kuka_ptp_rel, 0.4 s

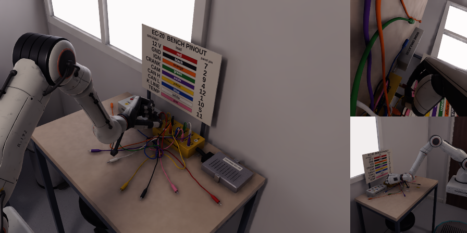R joints -26 50 102 37 -59 -75, 808 228 78, 84 -47 -27, 48 88 -2, 0, tips 26 53 154, 26 79 156, 9 65 88, -14 62 78, -32 60 71. Torso joints 582. Base. Camera 66 -432 778, 65 51 -57, 65 -76 6

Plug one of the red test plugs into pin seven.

PTP_REL {A1 -0.10, A2 0.35, A3 0.03, A4 0.15, A5 -0.42, A6 0.23}
SET_thumb({thumb_x 0.7, thumb_y 8.7, thumb_z -5.2})
SET_index({index_x 1.6, index_y -7.9, index_z -5.3})
SET_middle({middle_x 0.0, middle_y -1.0, middle_z 0.9})
SET_ring({ring_x 0.1, ring_y -1.0, ring_z 0.7})
SET_little({little_x 0.3, little_y -0.8, little_z 1.1})
